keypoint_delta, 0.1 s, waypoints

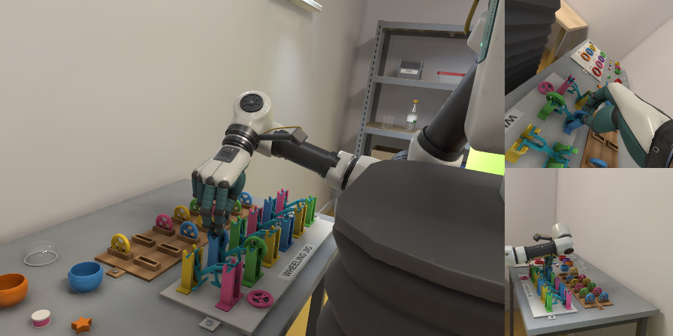R -31 271 605, -6 99 -12, -42 -13 -90, 1, tips 14 41 123, 23 57 125, 6 57 125, -10 43 56, -22 42 51. Base. Camera 359, 3 26 96, 100 -10 0

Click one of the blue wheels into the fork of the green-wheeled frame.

R498489501502499495505501503t503520491i498489496m499488495r500500500l500500500 B499499500
